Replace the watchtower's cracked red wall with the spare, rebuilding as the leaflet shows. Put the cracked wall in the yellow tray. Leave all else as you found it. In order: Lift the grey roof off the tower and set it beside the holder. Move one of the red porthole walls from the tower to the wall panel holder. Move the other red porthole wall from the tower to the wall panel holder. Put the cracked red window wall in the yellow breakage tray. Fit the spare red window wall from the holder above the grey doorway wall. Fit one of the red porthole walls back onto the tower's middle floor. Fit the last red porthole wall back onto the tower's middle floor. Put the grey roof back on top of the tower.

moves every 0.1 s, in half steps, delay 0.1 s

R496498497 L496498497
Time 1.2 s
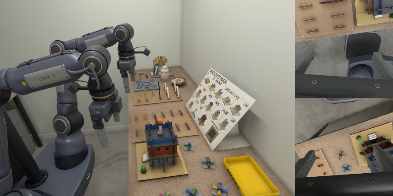C529 R463582352500600500513500599110e386537346 L471577426500600500487500401110e397536442

R496494497 L496494497
R498482500e500482500 L498480500e500482500
R498464500e500464500 L498464500e500464500
R496452497e500456500 L496452497e500456500
R496448497e500458500 L496448497e502458500
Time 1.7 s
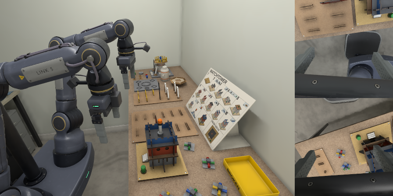C529 R463577352500600500513500599110e386534346 L471572426500600500487500401110e397532442

R498452498e502458500 L498450498e502458500
R498456498e500458500 L498456500e500458500
R496456499e500458500 L496454497e500458500
R496460499e498460500 L496460497e498460500
R498470498e498460502 L496470499e496458499
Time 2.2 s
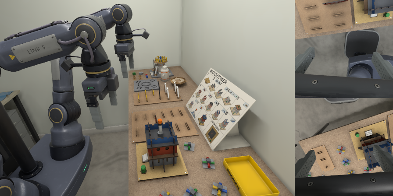C529 R463564352500600500513500599110e386522346 L471559426500600500487500401110e397521442

R498486498e498474502 L496486499e496474501
hold
hold
hold
R496498497
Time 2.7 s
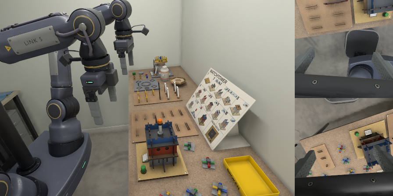C529 R463562352500600500513500599110e386517346 L471556426500600500487500401110e397515442

B500500501
B502501510
B505503526
B508505543
B510506556
B512507562
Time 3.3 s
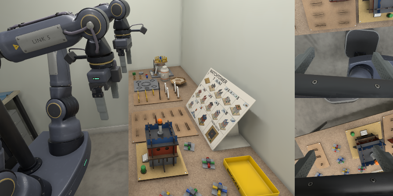C529 R466562359500600500506500600110e389517348 L469556434500600500494500400110e393515445

B512507562
L499498497 B510506555
B508505546
B505503529
hold
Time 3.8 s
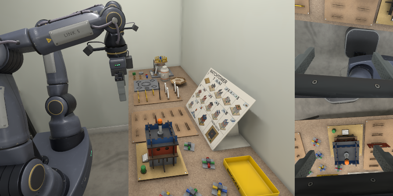C529 R471562383500600500484500599110e399517356 L458556457500600500516500401110e382515451

hold
hold
hold
hold
hold
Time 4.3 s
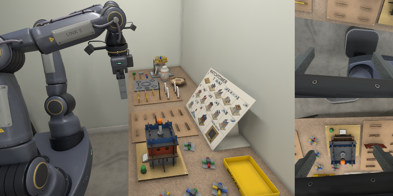C529 R471562385500600500483500598110e399517356 L457556458500600500517500401110e381515451

hold
R493498478500500500472
R487498455
R482498423
R478498396 L498500495500500500460
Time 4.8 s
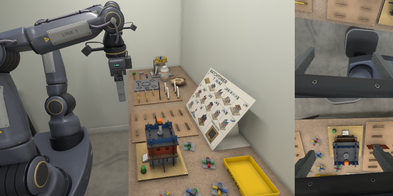C529 R469562379500600500483500598104e398515353 L457556458500600500517500401110e381515451

R473500380 L505506482499502497460
R473500375 L512516464501506494460
R475502372 L523528440501510489500
R478506373 L534540418499514486460
R488524381501504503500 L540550403498518483460
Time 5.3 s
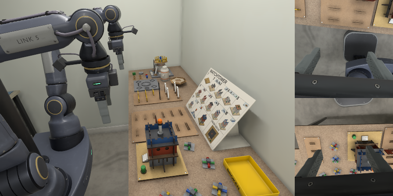C529 R463562346500600501483499598082e388511330 L461561449505600500512499401082e381515451

R501540399504510509500e506498467 L542552398499518481472
R509544435517524524500 L543554396500518479500
R513540471526538536500 L543552401499518481500
R512532490523534533500 L533540420499514486500
R509522500516524522500 L521524448498510490500
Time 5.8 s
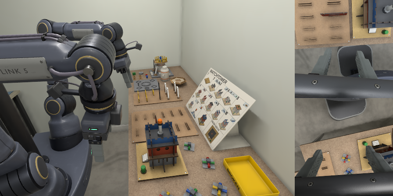C529 R465572328482597516504484599082e395510315 L473576423521598497495498400047e386515451

R506516505512518515500 L513516462497508492500
R507516504510516515500 L511518465499506493500
R508516502512516515500 L514518465499506493500
R514522503518522518500 L520524449500510491500
R526540518523534530500 L528536429500514487500
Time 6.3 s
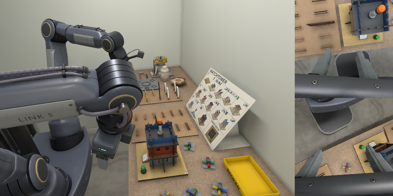C529 R468578329471590532524475594082e409519287 L478581411527596494488498401047e391515450

R539556529530544541500 L538546411499516484500
R547562531535548545500 L539550403498516483500
R547560531535548545500 L533542416499514486500
R547558531535548545500e559584448 L521526443499510488500
R549558531534548543500e550586452 L512514468497506492500
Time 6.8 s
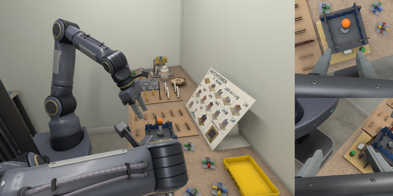C529 R479593336461561569569470566082e430538268 L487593389539592490474500403047e406516444

R552558530534548543500e541586456 L502506488
R554558531533548545500e536588462
R552552525530546541500e526584468
R546546520527540535500
R534532513519530524500
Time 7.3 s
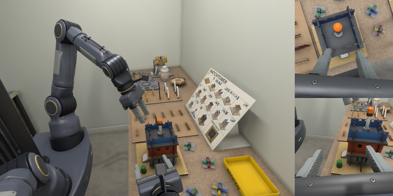C529 R494609344480523595597492523082e441561257 L488594386541591488473500404047e408516442

R519518508510518515500
R506508505
hold
hold
hold
hold
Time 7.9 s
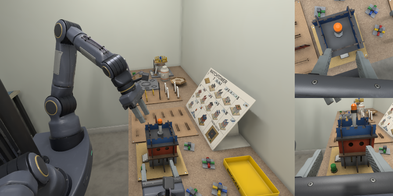C529 R497613345489514598599500511082e442569254 L488594386541591488473500404047e408516442

hold
R496496503 L496498503
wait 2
R497498501
hold
L498498504
L509496509500502500500
L523498517
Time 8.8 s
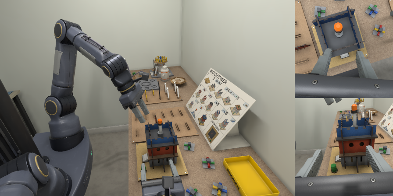C529 R497612345489514598599500512082e442569254 L488594386541591488473500404047e408516442

L535526514
L543560504
L543582496
L539586491
L529566493501502498500
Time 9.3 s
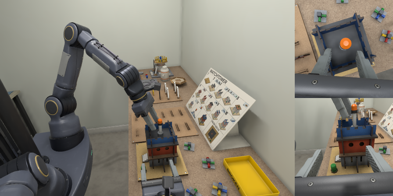C529 R497612345489514598599500511082e442569254 L499608387540591488472500404047e419520440

L516544495
L507522499
hold
hold
L497498501500498500460
L497498501500498500460
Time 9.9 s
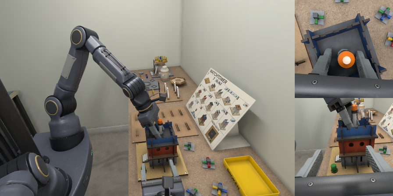C529 R497612345489514598599500512082e442569254 L503616386541591488471500404047e427523436

L497498501500500500460
hold
L498498504500500500460
L498498504500500500471
hold
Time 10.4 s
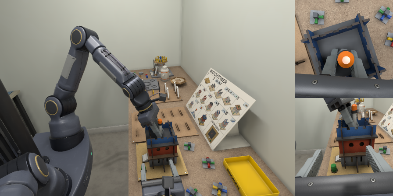C529 R497612345489514598599500512082e442569254 L503616386540591488471500404023e427523436

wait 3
L497488501
L497478501
L497470501
L497466501
L497468501
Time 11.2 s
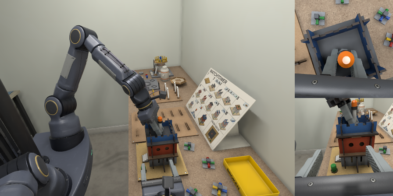C529 R497612345489514598599500512082e442569254 L503613386540591488471501404022e425522437

L497474501
L499484502
hold
L496498503
hold
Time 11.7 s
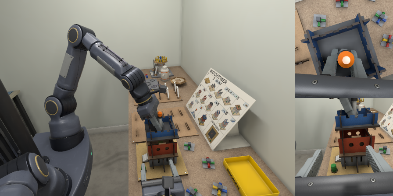C529 R497612345489514598599500512082e442569254 L503608386540591488471501404022e423521438

L497498505
L499500520
L498502542
L498504573
L498506598
L498508616
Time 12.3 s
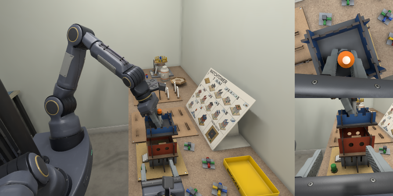C529 R497612345489514598599500512082e442569254 L503608395540591488471500404022e421521442

L499508622
L498508628
L498508628
L499508626
L499508626
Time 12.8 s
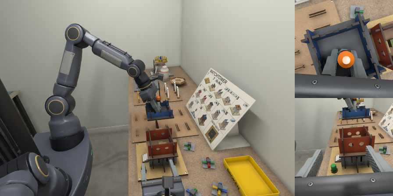C529 R497612345489514598599500511082e442569254 L503611427540591488471500404022e413522456

L498508623e485518546
R498498504 L499514626
R502496517498502499500 L499536617
R508494536496502500500 L501560598
R518492564491500500500 L499588572
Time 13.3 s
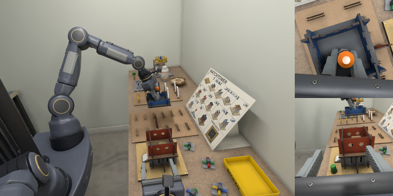C529 R498612347489515598599500511082e443568255 L504616460540591488471500404022e410528468

R523492585488500498500 L497604539
R524498596488502498500e555492547 L498602517
R519508589489502499500e552502543 L498582504
R509516565e541510533 L496556498
R501520537496500498500e525514517 L496532498
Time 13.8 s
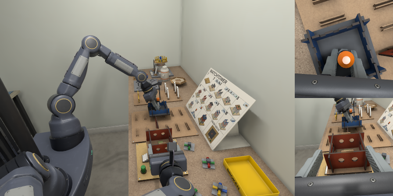C529 R503612369490524596599500511082e455566265 L504641471540591488471500404022e418539476

R497514514e512512507 L496514498
hold
hold
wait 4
R499498497
hold
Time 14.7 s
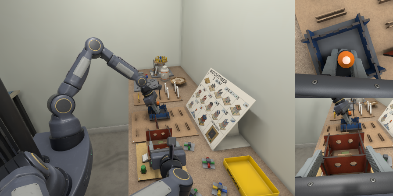C529 R504615373490526596599500511082e458568267 L504646471540591488471500404022e420541477

hold
hold
L498498499498500499524
hold
hold
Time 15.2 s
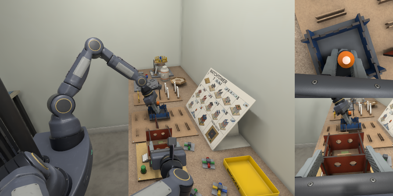C529 R504615373490526596599500511082e458568267 L504646471541591488471500404022e420541477

hold
hold
hold
hold
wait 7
L491482500
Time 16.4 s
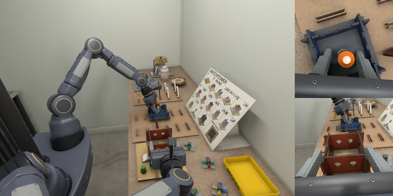C529 R504615373490526596599500511082e458568267 L504646471541591488471500404046e420541478

L482460504
L469430508
L458410507
L459402483501498503500
L470410450501494507487
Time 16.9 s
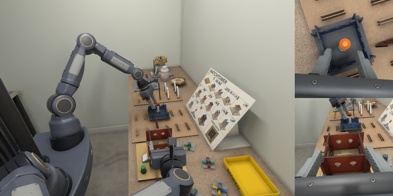C529 R504615373490526596599500511082e458568267 L498632472541590488472500404046e410533475

L489436413502490513500
L502464388502486517500
L510480379501486516500
L511484379501486516500
L511484379501486516500
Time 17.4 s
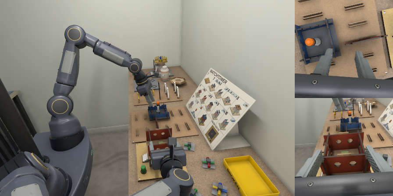C529 R504615373490526596599500511082e458568267 L496617449531595493481499402035e409524461

L512482378501486514500
L512482373501486516500
L512482378501486516500e563514449
L511482375501486516500e566518444
R497500501 L511482377501486514500
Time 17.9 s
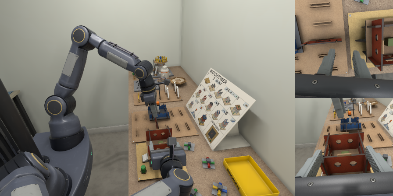C529 R504615373490526596599500511082e458568267 L499613416517598497494498400033e424524448

R497512501 L512482378501486514500
R497522501 L512486378501486516500
R499526502 L509510387500486513500
R499528502 L508538403501488512500
R500528500 L507572440
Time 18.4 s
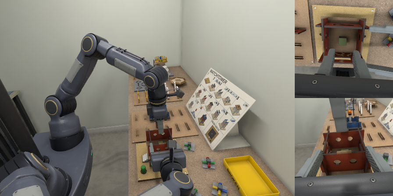C529 R504617373490524596599500511082e459570267 L503610383503600500508500400033e440531428

R501528498 L504594480
L499578502
L498552504
L499522502
hold
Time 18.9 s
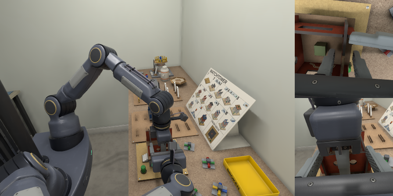C529 R504617374489522597599500511082e460572267 L504629375500600501511501401033e448540420

hold
hold
L499498502
hold
L500498504
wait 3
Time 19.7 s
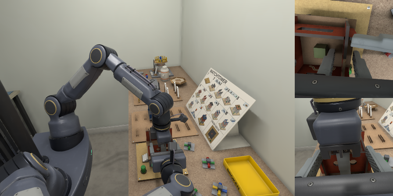C529 R504617374489521597599500511082e460573267 L504630375500600501511501401033e448540420

L499498502500500500467
hold
hold
hold
hold
hold
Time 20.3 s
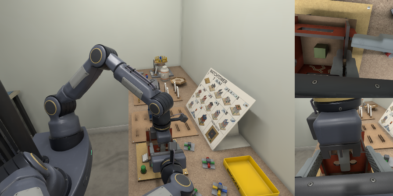C529 R504617374489521597599500511082e460573267 L504630375500600501511501401004e448540420

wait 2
L499484502
L499468502
L500452500
L500444500
L499442502e490488511
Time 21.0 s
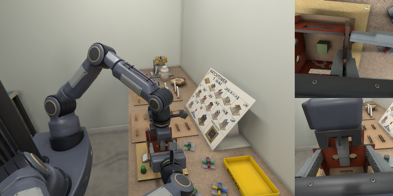C529 R504617374489521597599499511082e460573267 L504624375500600501511501401004e447538420

L501438503
L499438502
L497446505500502500500
L492458520499512502500
L488480541499526502500
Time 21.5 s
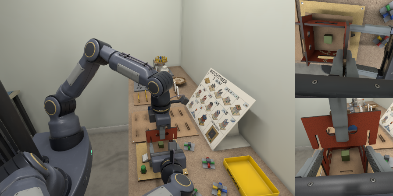C529 R504617374489521597599499512082e460573267 L504610376500600500509500400004e443535422

L480494564500548500500
R499524497 L473502581500564500500
R499508497 L469504592500572500500
R500490504 L468506596500574500500
R493484539 L469506594502574501500
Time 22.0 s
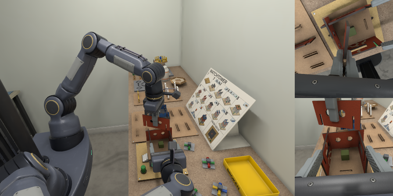C529 R504617373490523597599500511082e459572267 L498609396500600500457500410004e437530437

R486484574 L467506593502574501500
R486492574 L466506595499574502500
R491498552 L469508594499572502500
R495500527 L471518586500574500500
L475532573500572500500
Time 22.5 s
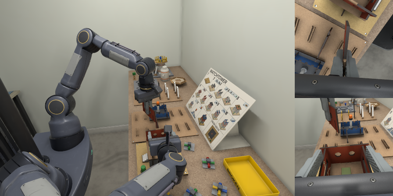C529 R502615388490526596599500511082e464569274 L490611421500600500410500457004e425528454

L480562560500552500500e495520540
L484590548500528500500e514530534
L491606527500512500500
L495602509
L496584500
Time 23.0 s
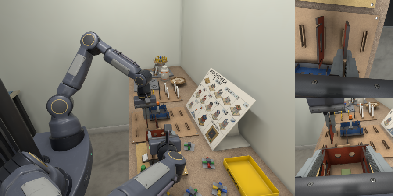C529 R502615388490526596599500511082e465569275 L486632433499600500401499489004e424533464

L498550499
L498524499
hold
hold
hold
hold
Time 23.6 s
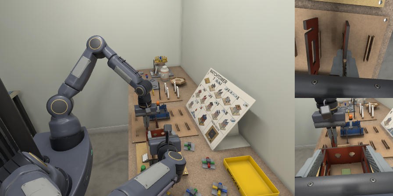C529 R502615388490526596599500511082e465569274 L486642433499600500401499489004e430538465

hold
L498500499
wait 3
L497510501501500498500
L496522503501502498500
L496524503
L497522501
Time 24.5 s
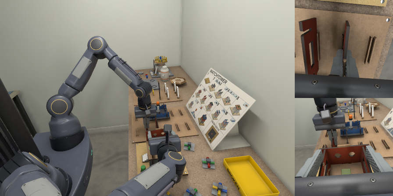C529 R502615388490526596599500511082e465569274 L486645433500600500401500490004e431539465

L497514501
hold
hold
L498500499500500500529
hold
hold
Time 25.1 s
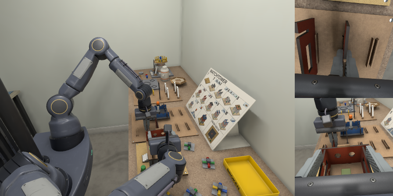C529 R502615388490526596599500511082e465569274 L486648433500600501401500490004e433540465

hold
hold
hold
hold
hold
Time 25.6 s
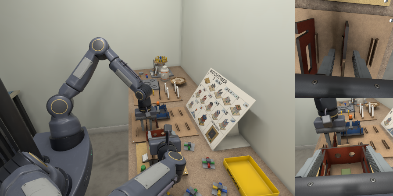C529 R502615388490526596599500511082e465569274 L486648433500600500401500490033e433540465

hold
hold
hold
hold
hold
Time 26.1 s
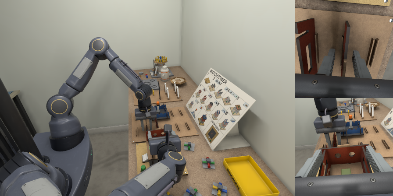C529 R502615388490526596599500511082e465569274 L486648433500600500401500490033e433540465

hold
hold
hold
hold
hold
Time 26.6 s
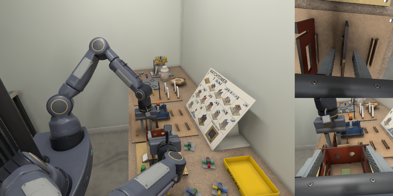C529 R502615388490526596599500511082e465569274 L486648433500600500401500490033e433540465

hold
hold
hold
hold
hold
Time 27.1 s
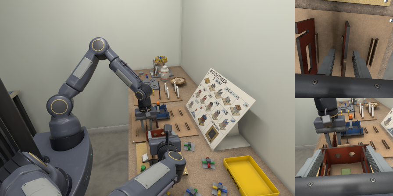C529 R502615388490526596599500511082e465569274 L486648433500600500401500490033e433540465

hold
hold
hold
hold
hold
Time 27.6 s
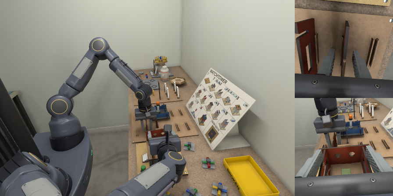C529 R502615388490526596599500511082e465569274 L486648433500600500401500490033e433540465

hold
hold
hold
hold
hold
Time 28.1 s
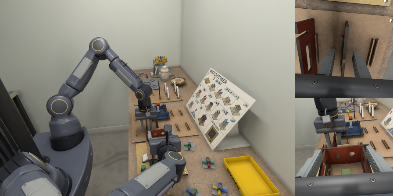C529 R502615388490526596599500511082e465569274 L486648433500600500401500490033e433540465

hold
hold
hold
L497480501
L497456501
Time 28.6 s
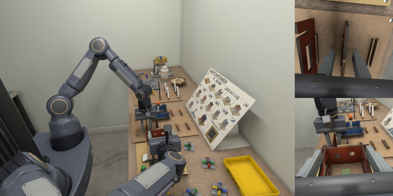C529 R502615388490526596599500511082e465569274 L485648433500600500401500490033e433540465

L498424499
L499398497
L504384488500496500500
L508390477500490500500
L513412466500466500500
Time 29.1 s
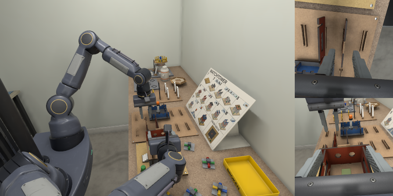C529 R502615388490526596599500511082e465569274 L486624432501600500401501487033e423531463

L515446463500440500500
L519466456500426500500e521498473
L520478449499426502500
L522486446499428502500
L523488444500428500500
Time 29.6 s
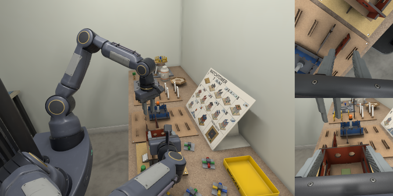C529 R502615388490526596599500511082e465569274 L492611420500600500423500436033e425528455

L524490442501426498500
R497500501 L523490444501426498500
R497510501 L521492448498426499500
R498522499 L520500454498428499500
R498526499 L519516456500438500500
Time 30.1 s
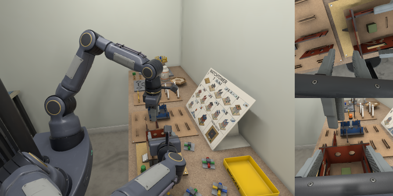C529 R502617388490526596599500511082e465569275 L498609405500600500481500402033e432528443

R498526499 L516538456500452500500
R501528498 L510570472500472500500
L506592489
L502582501
R501528498491502500500 L500552504
